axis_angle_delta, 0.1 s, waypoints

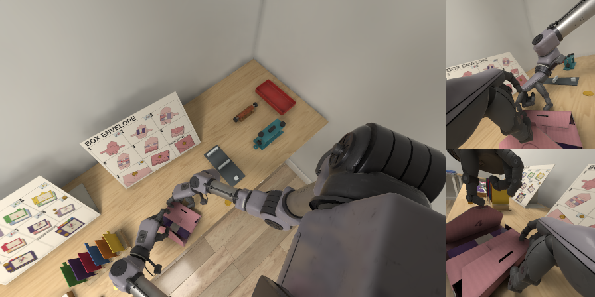R 408 -49 822, -6 47 -88, 90 41 16, 36, tips 15 11 114, 24 81 116, 5 43 74, -11 40 66, -27 38 59. L 399 23 914, -12 -54 -83, -48 77 -43, 34, tips 15 -13 114, 24 -81 115, 5 -44 74, -11 -40 66, -27 -38 59. Base. Camera 188 -50 1768, 18 -33 -93, -87 -49 0

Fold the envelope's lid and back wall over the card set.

right position: -0.2 0.0 -0.3; rotation: -0.28 0.88 0.39 0.7; gripper: 3.6; thumb: 0.1 0.0 0.1; index: 0.0 0.0 0.1; middle: 0.0 0.0 -0.1; ring: 0.0 0.0 0.0; little: 0.0 0.0 0.0
left position: 0.6 7.5 1.3; rotation: -0.25 0.17 0.95 3.7; gripper: 3.7; thumb: 0.0 0.3 0.1; index: 0.0 0.0 0.1; middle: 0.0 0.0 0.0; ring: 0.0 0.0 0.0; little: 0.0 0.0 0.0
base: 0.0 0.0 0.0
